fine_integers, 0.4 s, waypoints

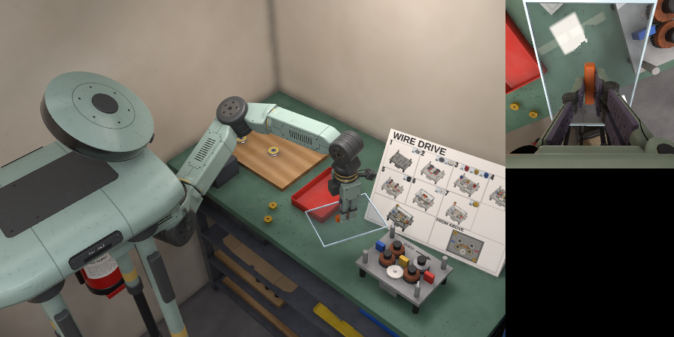R 643 -259 152, 0 0 -100, -37 -93 0, 13. Camera -168 -1031 1335, 42 62 -66, 77 -63 -10
64287,-25936,15228,30820,-5952,-49,1336

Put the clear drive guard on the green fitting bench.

64131,-25083,7491,31375,-1334,-35,10
